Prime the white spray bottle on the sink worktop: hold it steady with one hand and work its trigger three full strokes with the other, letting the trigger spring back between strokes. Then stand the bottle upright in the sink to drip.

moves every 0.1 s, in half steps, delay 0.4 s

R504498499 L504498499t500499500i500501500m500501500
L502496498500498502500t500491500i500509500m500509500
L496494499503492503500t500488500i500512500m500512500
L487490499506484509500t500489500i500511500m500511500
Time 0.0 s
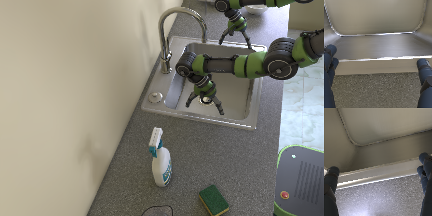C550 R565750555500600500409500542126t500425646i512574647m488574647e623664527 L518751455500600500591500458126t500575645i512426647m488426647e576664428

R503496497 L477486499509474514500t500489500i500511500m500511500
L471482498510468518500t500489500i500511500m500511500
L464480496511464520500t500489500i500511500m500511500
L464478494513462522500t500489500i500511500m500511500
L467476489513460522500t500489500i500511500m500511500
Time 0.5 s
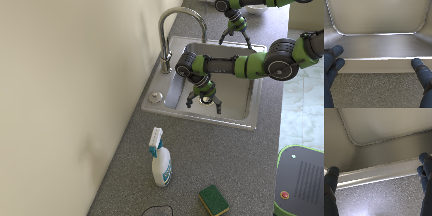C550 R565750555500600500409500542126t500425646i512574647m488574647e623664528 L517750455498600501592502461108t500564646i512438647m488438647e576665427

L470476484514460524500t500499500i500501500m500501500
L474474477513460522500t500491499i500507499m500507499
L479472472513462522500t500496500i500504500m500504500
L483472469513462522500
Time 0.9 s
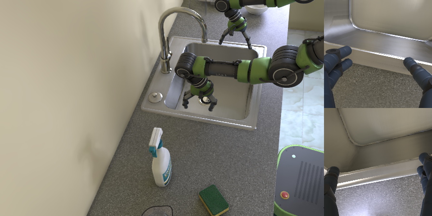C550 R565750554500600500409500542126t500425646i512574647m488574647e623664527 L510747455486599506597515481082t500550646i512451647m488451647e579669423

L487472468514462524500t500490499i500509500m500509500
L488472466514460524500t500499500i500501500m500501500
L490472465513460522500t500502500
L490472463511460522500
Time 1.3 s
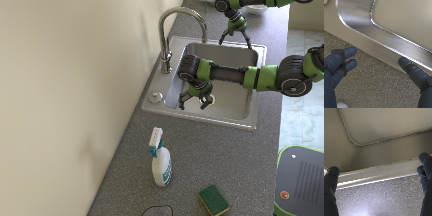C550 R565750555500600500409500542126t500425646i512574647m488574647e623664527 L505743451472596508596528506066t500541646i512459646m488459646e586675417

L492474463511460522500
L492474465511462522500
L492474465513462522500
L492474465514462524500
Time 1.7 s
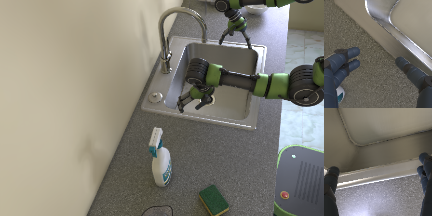C550 R565750554500600500409500542126t500425646i512574647m488574647e623664528 L502737445456589507585540533061t500540646i512461647m488461647e596682411

L492474465514460524500
L492474465514460524500
L490472465513460522500
L492474465513460522500
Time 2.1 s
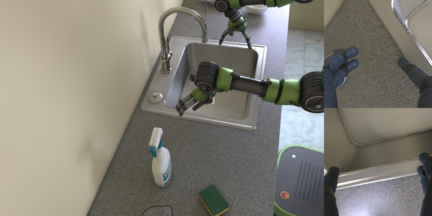C550 R565750554500600500409500542126t500425646i512574647m488574647e623664528 L500734439445584502572546552063t500541646i512461647m488461647e602685408

L490474465511462522500
L492474465511462522500
L490472465511462522500
L490472467514460524500
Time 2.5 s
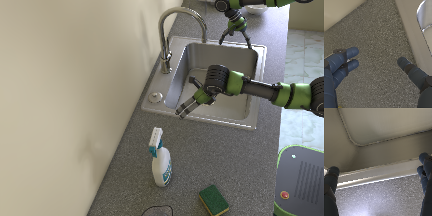C550 R565750554500600500409500542126t500425646i512574647m488574647e623664528 L498729433435576494550549571063t500541646i512461647m488461647e609687405

L490474465514460524500
L490474467514460524500
L490474465511462522500
L490474467511462522500
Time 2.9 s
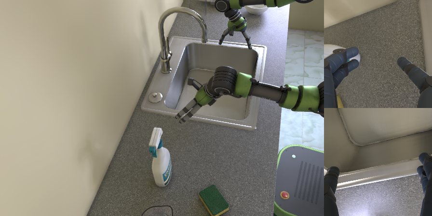C550 R565750554500600500409500542126t500425646i512574647m488574647e623664528 L495724427428568483526549583063t500541646i512461647m488461647e615689404

L490472465511460522500
L490472465514460524500
L490472465514460524500
L490474465511462522500
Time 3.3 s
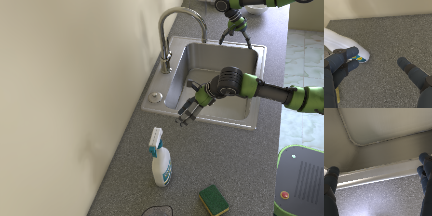C550 R565750554500600500409500542126t500425646i512574647m488574647e623664528 L493719420425559469496542590063t500541646i512461647m488461647e620690403

L489472468511462522500
L489472468511460522500
L487472468513460522500
L486472466513460522500
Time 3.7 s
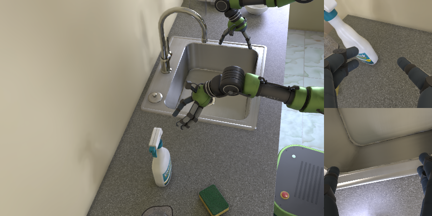C550 R565750554500600500409500542126t500425646i512574647m488574647e623664528 L491715414427553457472534590063t500541646i512461647m488461647e621690403

L484472467513462522500
L484472467512460524500
L485474471511462522500
L486474473511466520500
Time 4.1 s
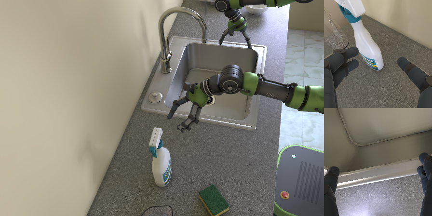C550 R565750554500600500409500542126t500425646i512574647m488574647e623664528 L489711409432547444448523582063t500541646i512461647m488461647e619690404

L489478478509474514500
L494484485507480511500
L498492490504488507500
L501496496
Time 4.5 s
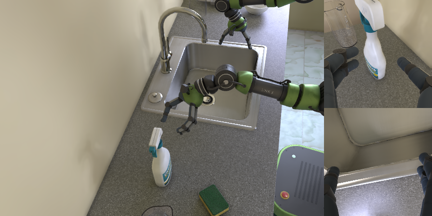C550 R565750554500600500409500542126t500425646i512574647m488574647e623664528 L486706403441543432428509569063t500541646i512461647m488461647e615689405

hold
hold
hold
hold
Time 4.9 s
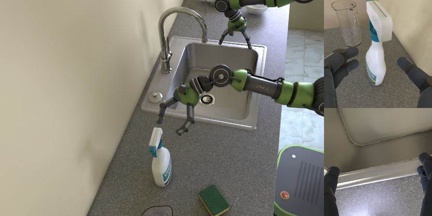C550 R565750554500600500409500542126t500425646i512574647m488574647e623664528 L484703399447543427419501559063t500541646i512461647m488461647e611688406

hold
L504496499
L506496499
hold
L504498499
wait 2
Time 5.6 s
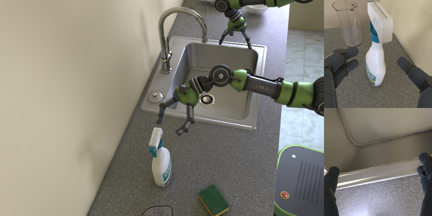C550 R565750554500600500409500542126t500425646i512574647m488574647e623664528 L484703399447542426419500558063t500541646i512461647m488461647e611688406

L496504491
L489510480500502500500
L480518466500504500500
L474524457500506500500t500496500i500504500m500504500
L468526450500506500500t500495500i500505500m500505500
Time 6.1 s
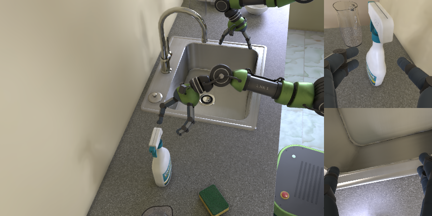C550 R565750554500600500409500542126t500425646i512574647m488574647e623664528 L484703399447542426419500558063t500541646i512461647m488461647e611688406

L468526450500506500500t500495500i500505500m500505500
L472524457t500495500i500505500m500505500
L478520466t500495500i500505500m500505500
L484512475t500495500i500505500m500505500
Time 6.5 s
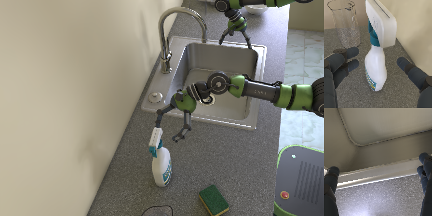C550 R565750554500600500409500542126t500425646i512574647m488574647e623664528 L480706394446542428420500560060t500539646i512462647m488462647e610688405

L490506484t500495500i500505500m500505500
L496502491t500495500i500505500m500505500
Lt500495500i500505500m500505500
Lt500494500i500505500m500505500
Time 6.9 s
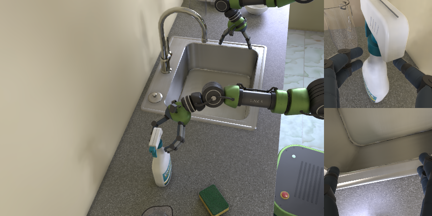C550 R565750554500600500409500542126t500425646i512574647m488574647e623664528 L475711386444542429421500562046t500532646i512469647m488469647e606686403

Lt500495500i500505500m500505500
Lt500494500i500505500m500505500
Lt500494500i500505500m500501500
Lt500494500i500505500
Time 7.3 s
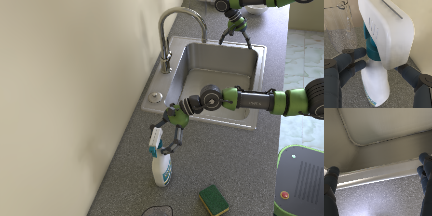C550 R565750554500600500409500542126t500425646i512574647m488574647e623664528 L474712385444542429421500562036t500527646i512474647m488474647e605686403

Lt500495498i500504498m500505498
Lt500485493i500513495m500515495
Lt500476488i500521492m500522492
Lt500473486i500522491m500524491
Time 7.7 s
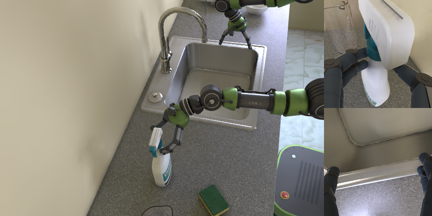C550 R565750554500600500409500542126t500425646i512574647m488574647e623664528 L474712385444542429421500562026t500521646i512478647m488476647e605686403

Lt500474487i500522491
hold
Lt500475488
hold
hold
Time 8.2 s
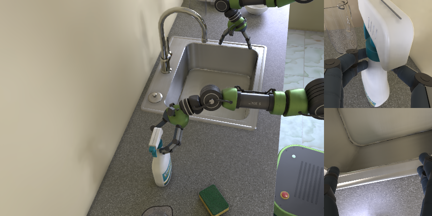C550 R565750554500600500409500542126t500425646i512574647m488574647e623664528 L474712385444542429421500562023t500518644i512480646m488478646e605686403

L504498501
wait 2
L504488501500504500500
L507478505500508500500
L512454509500518500500
L519434520498528502500
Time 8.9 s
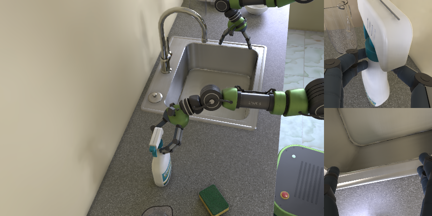C550 R565750554500600500409500542126t500425646i512574647m488574647e623664528 L474712385444542429421500562022t500518644i512479646m488478646e605686403

L538434541498538502500
L555444561498544500500
L567464577498546500500
R504498501t500504500i500496500m500496500 L569478585498548500500
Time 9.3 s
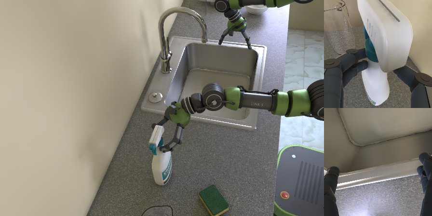C550 R564750554500600500409500542126t500425646i512574647m488574647e623664528 L475708386440543433425501567022t500518644i512480646m488478646e607687403

R497496505501500504500t500512500i500488500m500488500 L569490587500548500500
R490492509502502510500 L569494585500548500500
R478486513500506518500t500510499i500490499m500490499 L569496585500548500500
R468482513498508527500t500506501i500496501m500496501 L571496584498548500500
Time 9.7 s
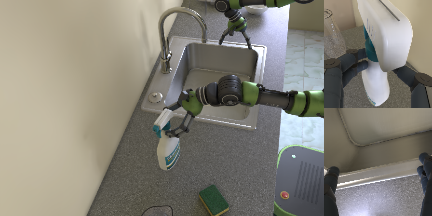C550 R565750554500600500409500542126t500425646i512573647m488573647e623664527 L483701396425543450445501583022t500518644i512479646m488478646e618690401

R462482503493510532500t500502500i500498500m500498500 L571496584498548500500
R462486486488510538500t500507501i500494501m500494501 L569496585498548500500
R466490467480512537500t500517501i500486501m500486501 L569496585500548500500
R474492450475512536500t500502500i500499500m500499500 L567498585500548500500
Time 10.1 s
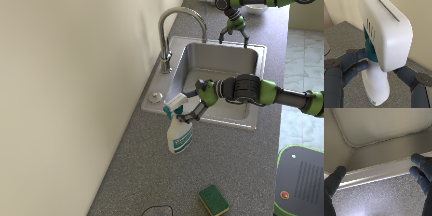C550 R562749556494600500410494544103t500439646i512560647m488560647e624665528 L494701412414543473470501595022t500518644i512480646m488478646e631691400

R479492437471510533500t500494499i500505499m500505499 L567498585500548500500
R486492429466510532500 L566498583500548500500
R491490424463508529500t500495499 L566498583500548500500
R494488421463508527500 L567498585500548500500
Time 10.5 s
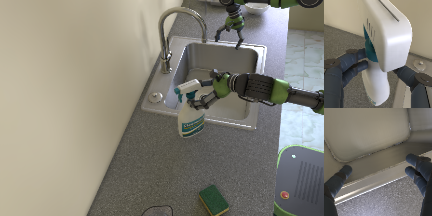C550 R554747553473596493416480551084t500450647i512551648m488551648e629670527 L505700427410543498498502600022t500518644i512480646m488478646e640691399

R500486420463508525500 L567498585500548500500
R504484419461508525500 L566498583500550500500
R507478421460508523500 L566498583500550498500
R509474422458506522500 L564500584498548498500
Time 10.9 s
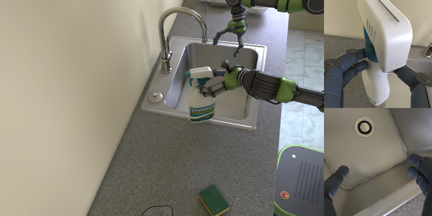C550 R551746540455587478424476560099t500441646i512558647m488558647e637676524 L516701442413543523526502596022t500518644i512480646m488478646e645691398

R511470424458506522500 L564502584498548498500
R514468427457506520500 L564506582500548500500
R519464430459508520500 L559524577500548500500t500476489i500523490
R519460432459508518500 L553544570500548500500
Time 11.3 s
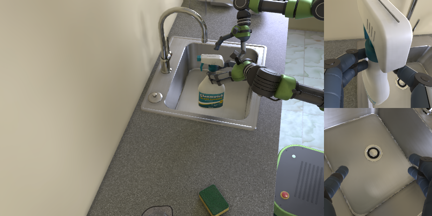C550 R551742526443573462430480569100t500441646i512558647m488558647e645681520 L528701458423543547553502585022t500518644i512480646m488478646e645691397

R523458437457508518500 L543566556500548498500
R524454441457508518500 L534584541500548498500
R527454447456508516500 L521594528500548498500
R528452453458508516500 L512596518500546500500
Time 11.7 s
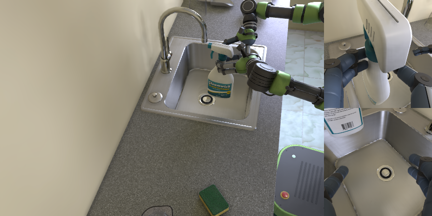C550 R552736513433554449435490575100t500441646i512558647m488558647e652685516 L538704472439544566574502567022t500518644i512480646m488478646e642691398

R528454461460506515500 L508586508498540500500
R525458468464506512500 L505570503498534500500
R521468477474504510500 L504548501498524500500
R517478484481504506500 L504530499500516500500
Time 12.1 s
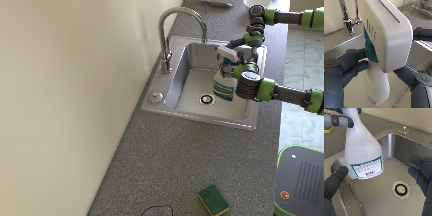C550 R556728503426534441439504579100t500441646i512558647m488558647e660688511 L544719480461544581590501543022t500518644i512480646m488478646e634691400

hold
R507494496 L504502499
hold
hold
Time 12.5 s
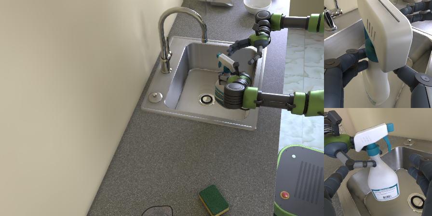C550 R560721498422517439441516579100t500441646i512558647m488558647e666689508 L545731481477544587597502525022t500518644i512480646m488478646e623690403

hold
hold
hold
R503498497
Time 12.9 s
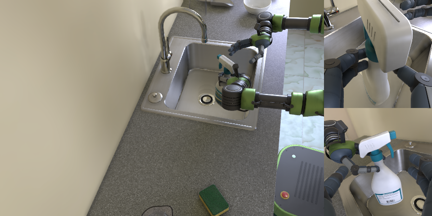C550 R560720497422514439442517579100t500441646i512558647m488558647e668690507 L545733482479544587597501523022t500518644i512480646m488478646e621690404

R505496497
hold
hold
hold
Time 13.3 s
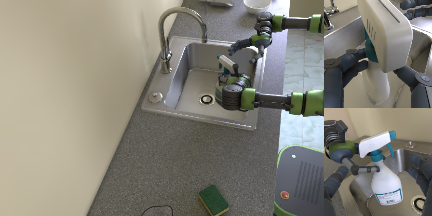C550 R560720497422514439442517579100t500441646i512558647m488558647e668690507 L545733482479545587597501523022t500518644i512480646m488478646e621690404

R492500494
R482502486
R468502475
R458504467
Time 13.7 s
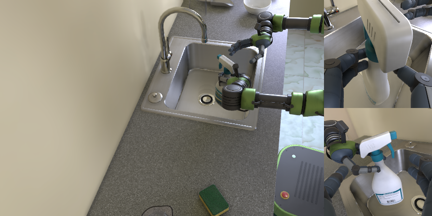C550 R561720497422514439442517579100t500441646i512558647m488558647e668690507 L545733482479545587597501523022t500518644i512480646m488478646e621690404

R452506460
R449506458
R454506461
R459504466t500504500i500496500m500496500
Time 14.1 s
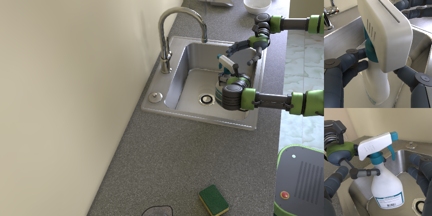C550 R557721495422514439442517579100t500441646i512558647m488558647e666689507 L545733482479545587597501523022t500518644i512480646m488478646e621690404

R472504476502500500500t500512500i500489500m500489500
R481502482t500512500i500489500m500489500
R493500489t500511500i500489500m500489500
R499498494t500498500i500488500m500501500
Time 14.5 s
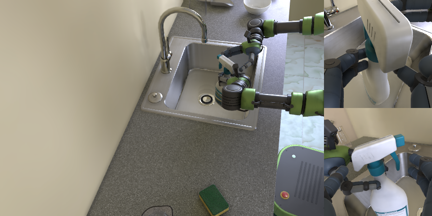C550 R548722488422514439442517579100t500441646i512558647m488558647e659688508 L545733482479545587597501523022t500518644i512480646m488478646e621690404

R503496495t500501500i500494500m500499500
R505496493t500513500i500495500m500491500
R508496492t500527498i500488499m500481499
R508496492t500534494i500479497m500474497
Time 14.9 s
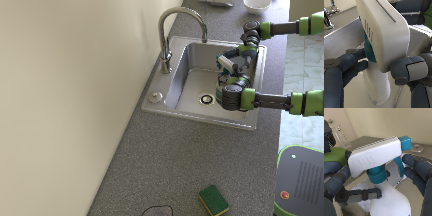C550 R545723485422515439441517579081t500449645i512545647m488549647e655687508 L545733481479545587597501523022t500518644i512479646m488478646e621690404

R507496494t500531495i500477497m500476498
R505496497500500502500t500532493i500472495m500477497
hold
Rm500477496
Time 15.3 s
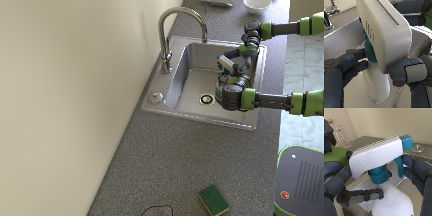C550 R545722484422515439441517579073t500454645i512543647m488545647e656687508 L545732482479544587597501523022t500518644i512480646m488478646e621690404

hold
hold
R500496502t500516498i500485499m500488499
R499498504t500501500i500500501m500500501
Rt500499500i500501500m500502500
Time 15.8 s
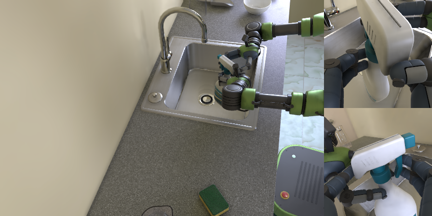C550 R546722483422514439441517579069t500456645i512543646m488542647e657687507 L545732482479544587597502523022t500518644i512480646m488478646e621690404

R499498506t500498500i500502500m500501500
R499498504t500499500i500502500m500498500
R497500505t500496500i500506500m500501500
R497500505t500494501i500509500m500503500
R497500505t500494501i500506500
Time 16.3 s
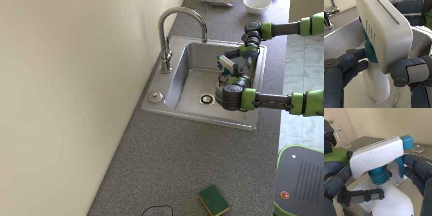C550 R545722484422514439442517579079t500452645i512546647m488550647e656687508 L545733481479545587597501523022t500518644i512480646m488478646e621690404

hold
R502498502t500505500i500496499m500496500
R506498499t500512500i500489500m500488500
R507498496t500503500i500489500m500488500 Lt500477490i500523490
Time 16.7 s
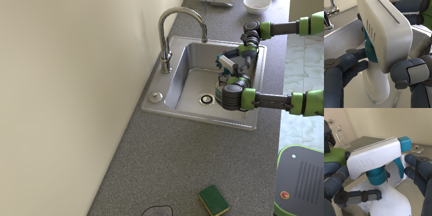C550 R544723485422514439441517579090t500445645i512553647m488552647e655687508 L545733482479545587597501523022t500518644i512480646m488478646e621690404

R509498494t500497500i500488500m500488500
R508496492t500507500i500498500m500496500
R508496492t500521499i500492499m500489499
R508498492t500533496i500484498m500480498
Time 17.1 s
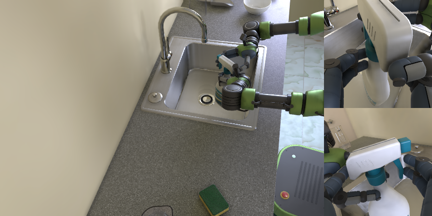C550 R544723485422514439441517579082t500448645i512547647m488548647e655687508 L545733482479545587597501523022t500518644i512480646m488478646e621690404

R508498492t500532495i500478497m500474497 L502496500500500500500
R507498494t500532494i500473495m500473496
R505496497t500531494i500471494m500475496
Rt500523496i500478496m500481497
